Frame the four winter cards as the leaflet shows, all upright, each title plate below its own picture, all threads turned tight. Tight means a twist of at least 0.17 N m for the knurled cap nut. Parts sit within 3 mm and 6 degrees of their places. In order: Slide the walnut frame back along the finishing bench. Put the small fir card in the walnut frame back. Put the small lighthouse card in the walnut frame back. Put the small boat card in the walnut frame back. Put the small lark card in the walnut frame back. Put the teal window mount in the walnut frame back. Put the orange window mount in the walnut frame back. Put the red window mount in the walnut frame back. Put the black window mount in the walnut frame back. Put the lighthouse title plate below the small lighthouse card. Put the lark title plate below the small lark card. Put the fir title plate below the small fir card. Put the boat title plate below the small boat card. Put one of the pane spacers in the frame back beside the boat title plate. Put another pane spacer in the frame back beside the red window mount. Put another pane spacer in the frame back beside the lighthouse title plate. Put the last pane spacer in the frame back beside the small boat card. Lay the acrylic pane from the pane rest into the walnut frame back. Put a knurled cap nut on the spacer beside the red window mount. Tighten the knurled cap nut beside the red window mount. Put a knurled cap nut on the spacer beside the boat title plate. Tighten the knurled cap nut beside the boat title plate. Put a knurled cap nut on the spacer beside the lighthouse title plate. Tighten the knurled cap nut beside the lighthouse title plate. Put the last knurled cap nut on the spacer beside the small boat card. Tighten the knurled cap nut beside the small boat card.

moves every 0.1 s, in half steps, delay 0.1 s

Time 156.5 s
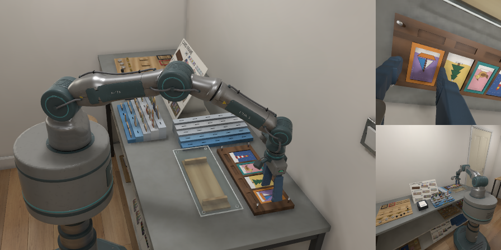C532 R577734532497599512473488596074e491634539

R498478501
R497486502
hold
hold
hold
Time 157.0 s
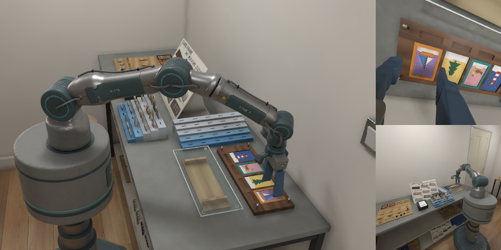C532 R577729532497599512473488596074e490632539

R487478512
R473458528
R451436555
R431434578
R417440596
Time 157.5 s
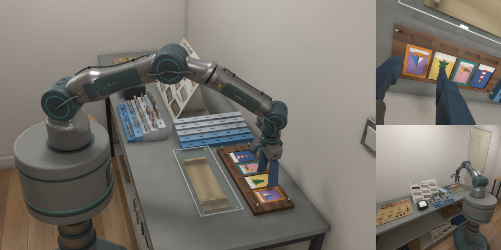C532 R570721539498599512473488596074e486621542

R409454602
R407466606
R407468606
R407466606
R408460603
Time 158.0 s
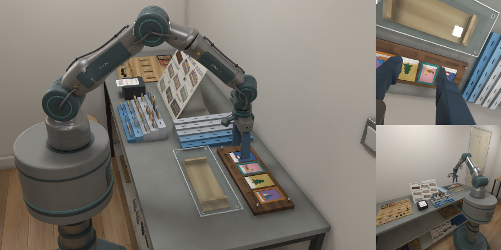C532 R548711564498599512473488596074e471596555

R408454603
R411448601
R414446601
R414452598
R424468588
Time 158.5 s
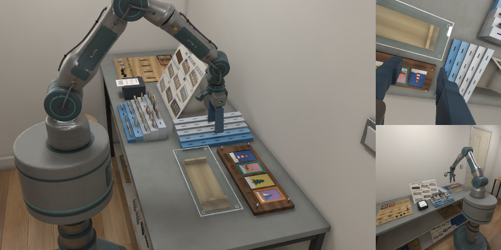C532 R526699590498599512473488596074e453580566

R436484571
R456500551
R471508532
R483510518
R490506510
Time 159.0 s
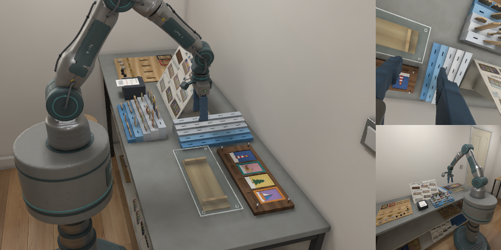C532 R513698604498599512473488596074e444575572

R494502505
hold
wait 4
R498498497
hold
hold
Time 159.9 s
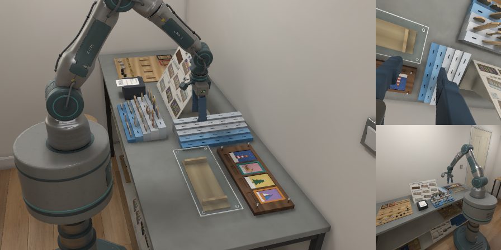C532 R512699605497599512473488595074e444575573

hold
B500502500
B499508500
R499498498 B497517500
B495527500
B494537500
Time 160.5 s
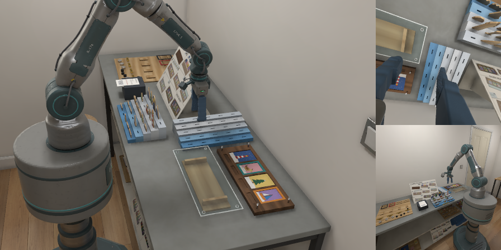C532 R512699607497599513473487595074e443575576

B493546501
B492553501
B491559501
B490565500
B489570500
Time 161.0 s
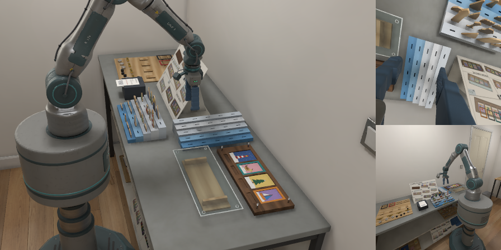C532 R504699633497599512473487595074e435575605

B488573501
B488574501
B488575501
B489574501
B489571501
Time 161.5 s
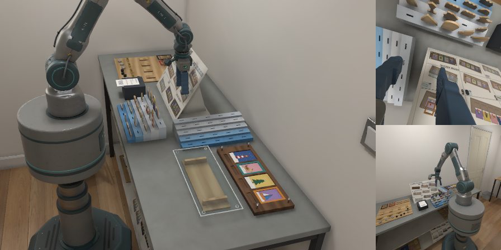C532 R494699666497599512473487595074e426575634

B490567500
B490563500
R498496497 B491557501
B492549501
B493541500
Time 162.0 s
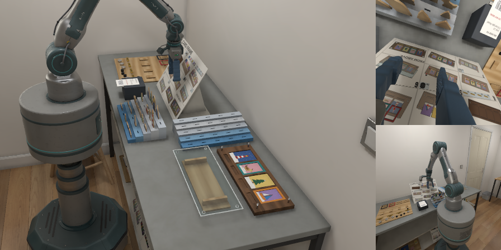C532 R485699698497599512472488595074e417575666

B495533500
B496523500
B498513500
hold
R499498496500500500500
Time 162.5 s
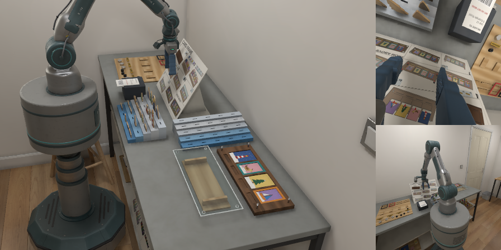C532 R480699713497599512472488595074e412575680

R499498498
hold
hold
hold
hold
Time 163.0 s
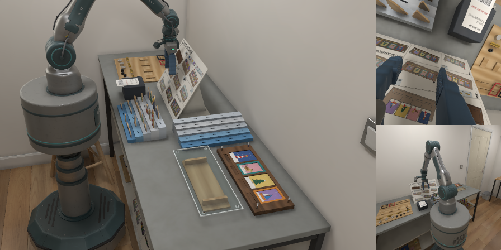C532 R480699713497599512472488595074e412575681

R493486518
R486476541500500500503
R475480579
R467496608
R460514626503500500500
R460524629504502502500
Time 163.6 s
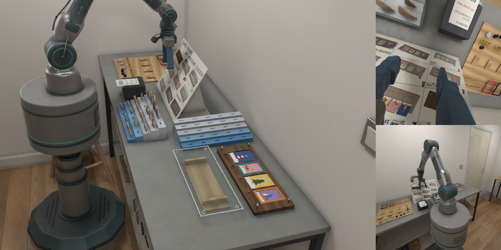C532 R475697730497599511472488595077e409576689

R460530629
R460532629503502500500
R461534627504502499500
R464532628506502501500
R471530630
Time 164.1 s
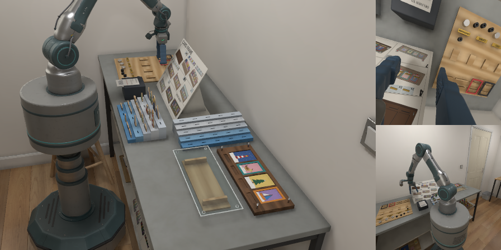C532 R465705763497599513474487596077e411584707

R476526634506502501500
R485526635
R489526634506502501500
R495528635
R498532632506500501500
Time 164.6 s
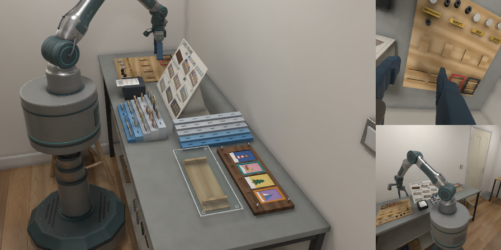C532 R461711793496599515476485596077e412596722

R501538630
R503544623
R502550602504502499500
R503550576
R502540546
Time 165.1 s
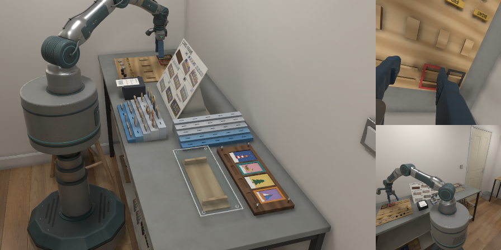C532 R460723826495599516476483596077e415626743

R502530529
R501518514
R499512508
R500504503
hold
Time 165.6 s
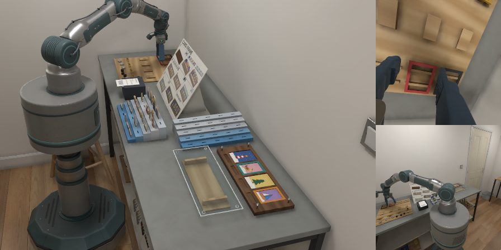C532 R461729833495598517476482596077e416633746

hold
hold
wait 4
R513500485497500500500
R528506471493500498500
R546512458490500497500
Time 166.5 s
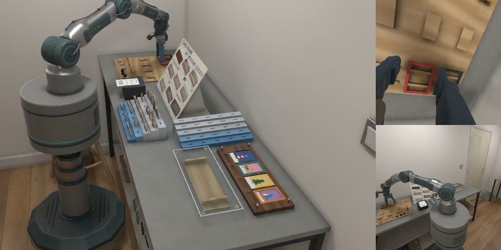C532 R462730832496598517476482596077e416634746

R550514454488500497500
R549514455488500497500
R541514461488500497500
R525514473
R512516483496498498500
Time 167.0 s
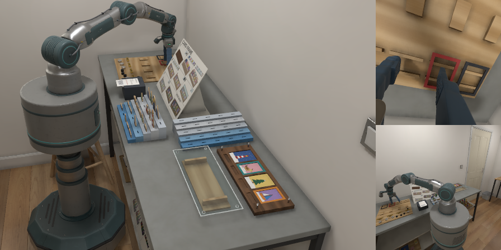C532 R474734823498600507476492597077e422641744

R503516490
R500512490499500498500
R500504487
R499496486
R495482494
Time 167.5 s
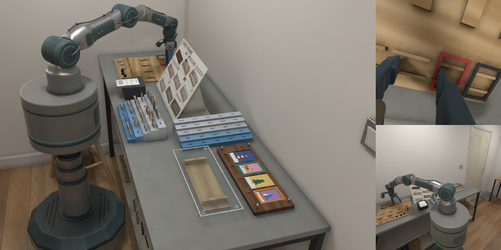C532 R476738820499600505476495597077e423643744

R488470504503500500500
R471466522507500502500
R455472534511500502500
R446480541512500503500
R447480543512500503500
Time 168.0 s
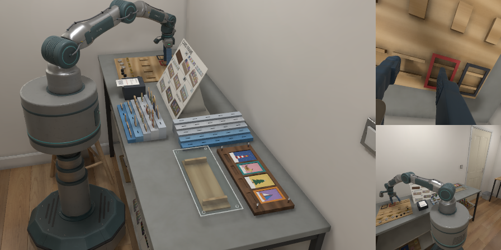C532 R470733824498599510476489596077e419635744

R457484533511500504500
R467486523510500503500
R478488514
R484492509503500500500
R491496504503500500500
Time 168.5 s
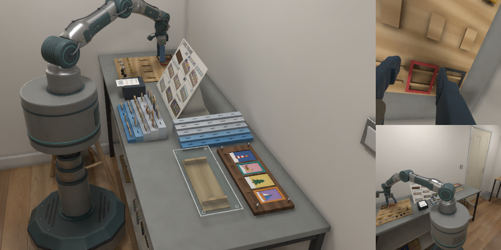C532 R462730831496598517476482595077e416632745

hold
hold
hold
hold
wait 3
R499510498
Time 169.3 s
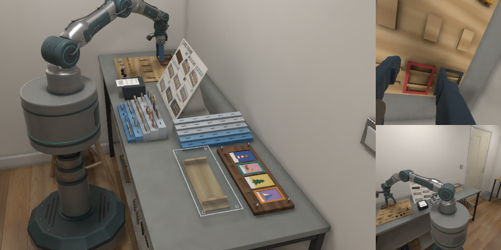C532 R461730832495598518476481595077e416632745

R499524498
R499530498
R499524498
R499518498
R498516497
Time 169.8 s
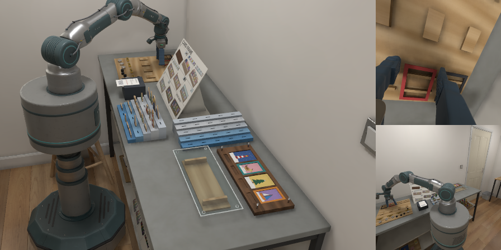C532 R461736832495598518476481595077e416635746

R499510496
R498504494
hold
hold
R499496498
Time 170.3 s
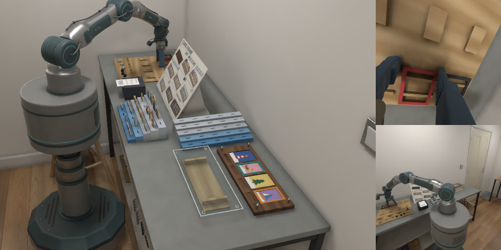C532 R461738832495598518476481595077e417637746

R500498497500500500492
hold
R498496497
hold
hold
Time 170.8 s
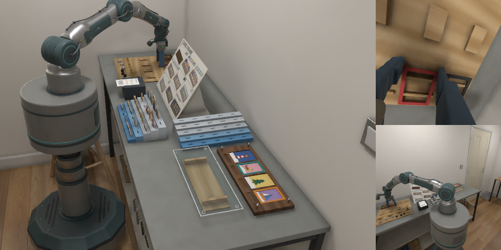C532 R461739832495598518476481595071e417637746

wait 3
R499480498
R499466498
R498458497
R496468495
R499474498
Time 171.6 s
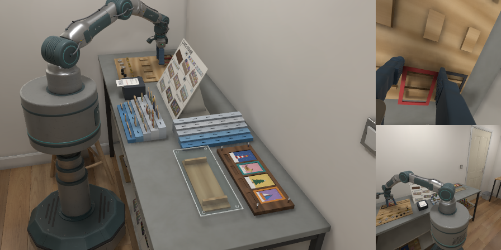C532 R461734832495598518476481595071e416634745

R499484498
hold
R498494497
hold
hold
hold
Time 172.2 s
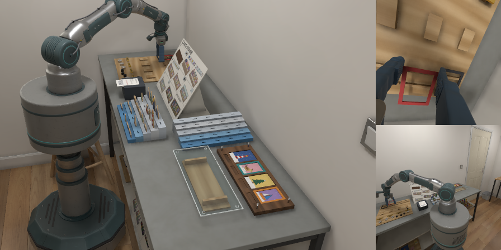C532 R461731832495598518476481595071e416632745

R492478483
R484460469
R472438446
R460438428
R452444411
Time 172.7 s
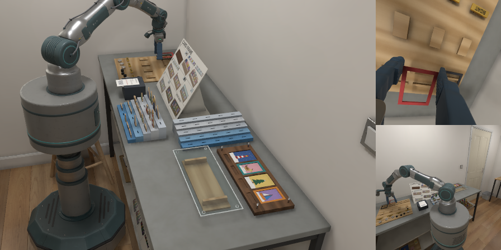C532 R458723825496598519476481595071e414621741

R448456402
R445462398
R446460400
R446454403
R448452406
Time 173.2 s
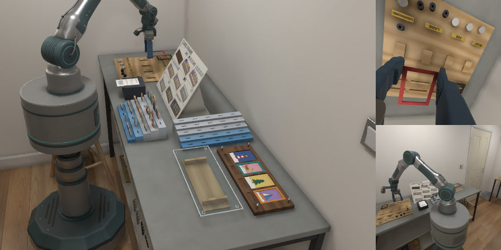C532 R445712801496598519476480595071e406595726

R455462414
R461478426
R472496446
R481504465
R489508478
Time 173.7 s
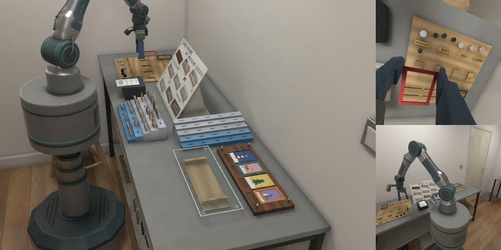C532 R436707783496598519476480595071e398581713

R492504486
R494502492
hold
hold
hold
B501497500
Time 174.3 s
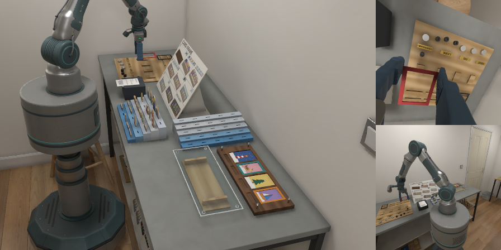C532 R435708781495598518476481595071e397580712

B502487500
B505472500
B507458500
B509447500
B510439499
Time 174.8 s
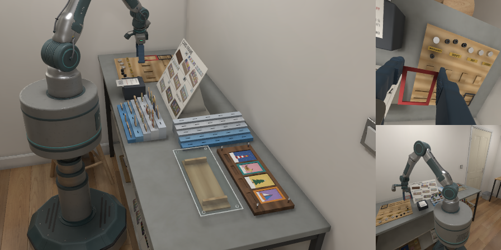C532 R438708769495598518476481595071e400580702

B511436499
B511438499
B509444500
B508453500
B506466500
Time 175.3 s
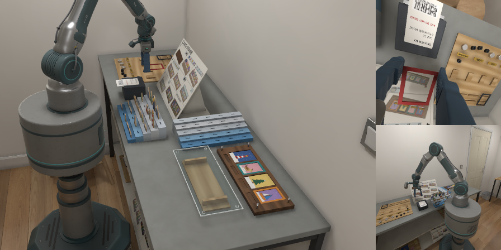C532 R448708740495598519476481595071e410580673

B503481500
hold
R496498501499500498500
R497498500
hold
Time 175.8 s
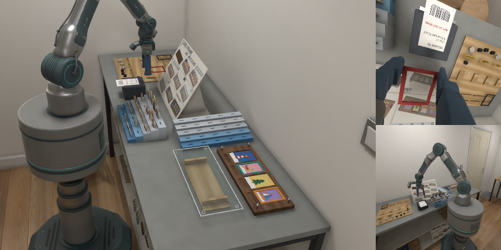C532 R449708733496598518476481595071e412580664

hold
hold
hold
R502478483
R511460464
R521450426
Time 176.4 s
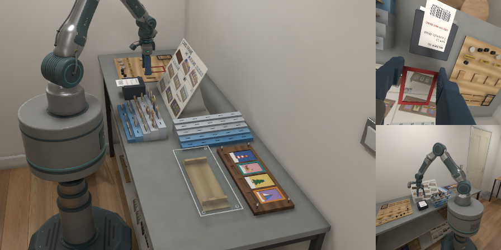C532 R450707733496598518476481595071e412579663

R530456394
R536464372497500500500
R537474367
R537484364
R539492363497498500500
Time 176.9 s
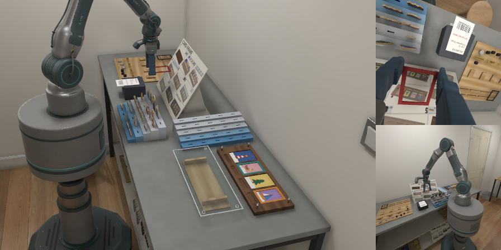C532 R458697707496598518476482595071e409571646

R540496361
R544500363494498499500
R548502365
R552506367
R559510370
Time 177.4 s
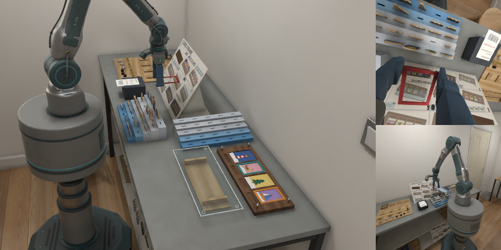C532 R469697674496599517475483595071e410568632

R564514373494500499500
R573518379
R579520382
R584524386496498498500
R588526391
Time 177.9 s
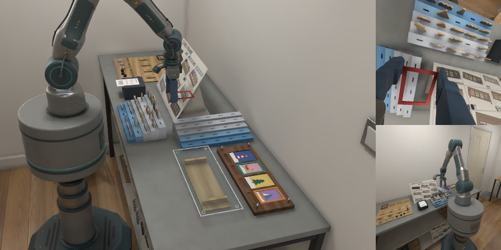C532 R486701643496599515475484595071e421571623

R592530397
R596532402496500498500
R601536405
R604538408496500498500
R603540411
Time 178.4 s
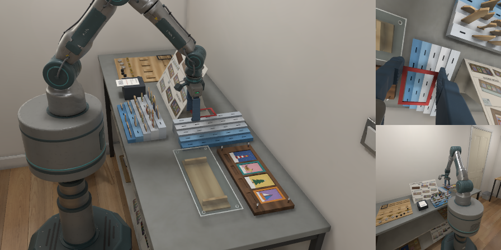C532 R510708618496599514474486595071e440583612

R604544416496500498500
R605550420
R601554425
R586554437
R565552453
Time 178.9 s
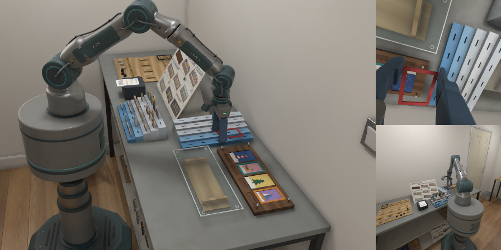C532 R536720597496599513474487596071e460604602

R542542473
R526532485
R514520492
R509512496
hold
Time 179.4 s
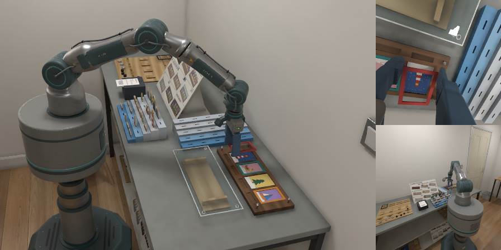C532 R547730589496599512474487596071e468619598

R500500500
hold
hold
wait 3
R498496504
R496496505
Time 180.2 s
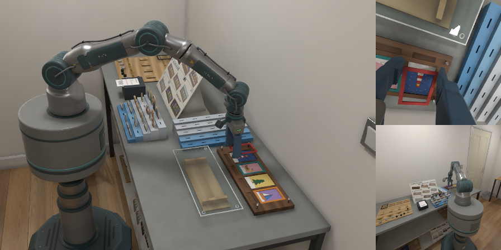C532 R548731589497599512474488596071e468620597

hold
hold
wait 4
R501510502
R501524502
R501530502
